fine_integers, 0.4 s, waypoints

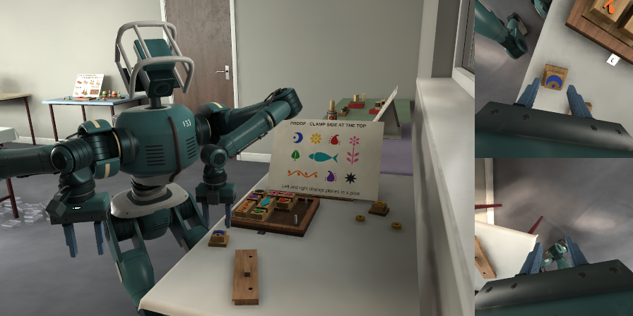R 430 -371 168, -1 0 -100, -50 -87 1, 46. L 332 24 65, -1 0 -100, 72 69 0, 54. Base. Camera 1231 -543 580, -78 56 -29, 60 80 -4
43001,-37115,16797,30308,-8030,-73,4576,33157,2351,6483,-12353,-28827,46,5377,0,0,0

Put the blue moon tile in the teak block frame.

43009,-37124,16795,30313,-8033,-79,4576,33341,2398,2583,-12390,-28862,99,5377,3,-3,3
